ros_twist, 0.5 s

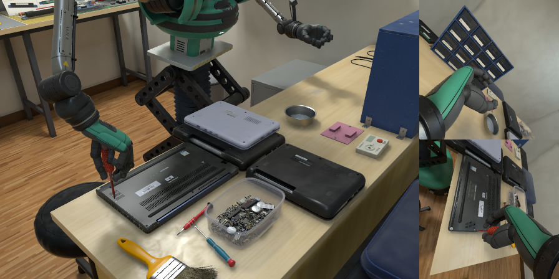R 209 -648 98, -4 -23 -97, 61 76 -21, 10, tips 15 33 124, 24 58 125, 6 57 125, -10 43 56, -22 42 51. L 363 211 207, 36 -93 -2, -93 -36 -3, 42, tips 15 -18 124, 23 -75 126, 6 -75 125, -10 -40 66, -21 -39 60. Base. Camera 764 -1092 584, -47 72 -51, 84 54 -2

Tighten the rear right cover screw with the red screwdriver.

right_twist: {linear: {x: -0.005, y: 0.001, z: 0.000}, angular: {x: -0.03, y: -0.01, z: 2.03}}
right_gripper: {position: 0.001}
right_thumb: {thumb_x: 0.000, thumb_y: 0.000, thumb_z: 0.000}
right_index: {index_x: 0.000, index_y: 0.000, index_z: 0.000}
right_middle: {middle_x: 0.000, middle_y: 0.000, middle_z: 0.000}
right_ring: {ring_x: 0.000, ring_y: 0.000, ring_z: 0.000}
right_little: {little_x: 0.000, little_y: 0.000, little_z: 0.000}
left_twist: {linear: {x: 0.000, y: 0.000, z: 0.000}, angular: {x: 0.00, y: 0.00, z: 0.00}}
left_gripper: {position: 0.042}
left_thumb: {thumb_x: 0.000, thumb_y: 0.000, thumb_z: 0.000}
left_index: {index_x: 0.000, index_y: 0.000, index_z: 0.000}
left_middle: {middle_x: 0.000, middle_y: 0.000, middle_z: 0.000}
left_ring: {ring_x: 0.000, ring_y: 0.000, ring_z: 0.000}
left_little: {little_x: 0.000, little_y: 0.000, little_z: 0.000}
cmd_vel: {linear: {x: 0.000, y: 0.000}, angular: {z: 0.000}}
